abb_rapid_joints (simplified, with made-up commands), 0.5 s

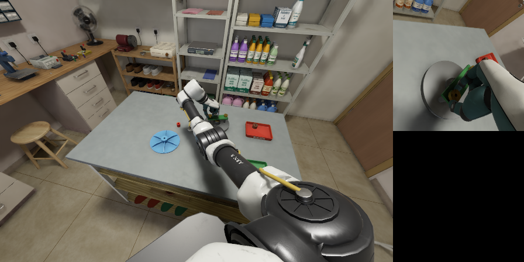R joints 56 14 41 -30 -98 85, 565 -473 920, -7 1 -100, -20 -98 0, 8, tips 15 30 124, 16 62 125, 7 45 63, -10 43 56, -22 42 51. Torso joints 358. Base. Head -33 45. Camera 76 -49 1460, 57 -38 -73, -54 -84 1
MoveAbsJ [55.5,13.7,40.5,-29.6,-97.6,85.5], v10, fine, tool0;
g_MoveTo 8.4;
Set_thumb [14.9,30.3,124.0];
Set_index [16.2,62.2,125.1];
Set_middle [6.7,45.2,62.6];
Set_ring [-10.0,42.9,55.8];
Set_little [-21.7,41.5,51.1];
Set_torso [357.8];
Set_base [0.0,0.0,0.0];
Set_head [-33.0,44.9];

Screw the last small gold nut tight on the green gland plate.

MoveAbsJ [53.2,13.5,44.5,-31.3,-92.6,60.0], v40, fine, tool0;
g_MoveTo 13.4;
Set_thumb [15.2,26.6,124.1];
Set_index [16.4,66.6,125.3];
Set_middle [6.6,45.2,62.5];
Set_ring [-10.1,43.2,55.6];
Set_little [-21.3,41.5,51.2];
Set_base [-0.1,0.0,0.0];
